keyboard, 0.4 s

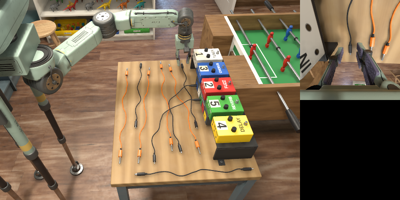R 168 793 1019, 5 100 5, -100 5 -5, 36. Base. Camera 843, 0 73 68, 100 0 0

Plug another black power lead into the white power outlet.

> a1 f17 s2 x11
